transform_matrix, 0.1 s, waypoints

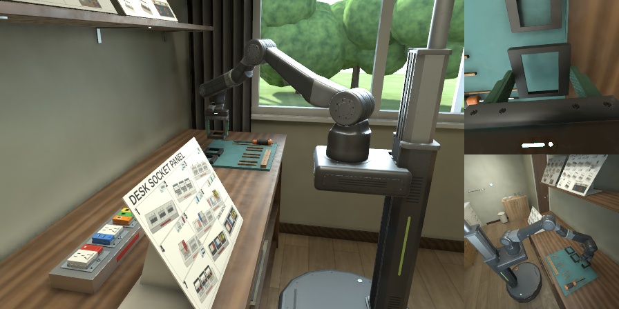R 646 -416 85, 0 0 -100, 100 0 0, 85. Base. Camera 216 1230 541, 20 -93 -32, -98 -21 0
matrix: -0.005 1.000 0.001 0.646 1.000 0.005 0.002 -0.416 0.002 0.001 -1.000 0.085; gripper: 0.085
base: 0.000 0.000 0.000

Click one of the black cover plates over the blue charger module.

matrix: -0.007 1.000 0.006 0.646 1.000 0.007 -0.003 -0.416 -0.003 0.006 -1.000 0.094; gripper: 0.075
base: 0.000 -0.001 0.000
